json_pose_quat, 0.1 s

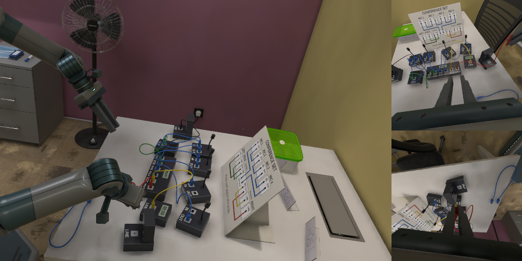R 705 -249 223, 23 53 -82, -92 40 0, 11. L 609 80 285, 61 -17 -78, -26 -96 0, 23. Base. Camera 727 -1003 949, 15 85 -51, 99 -8 15
{"right": {"position": [0.705, -0.249, 0.223], "rotation": [0.254, -0.521, 0.798, 0.165], "gripper": 0.011}, "left": {"position": [0.609, 0.080, 0.285], "rotation": [0.045, 0.934, -0.125, 0.331], "gripper": 0.023}, "base": [0.000, 0.000, 0.000]}

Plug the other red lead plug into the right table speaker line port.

{"right": {"position": [0.709, -0.234, 0.190], "rotation": [0.252, -0.532, 0.791, 0.169], "gripper": 0.000}}
